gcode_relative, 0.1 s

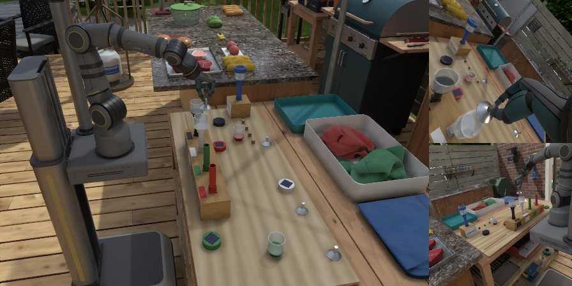R 408 -40 316, 1 0 -100, 97 24 1, 1, tips 13 30 104, 14 49 105, 5 38 53. Base. Camera 220 -1162 872, 16 82 -55, 98 -19 0

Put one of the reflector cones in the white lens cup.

G91 G1 X-2.1 Y-0.1 Z-0.8 A0.0 B0.0 C0.0 S0.0
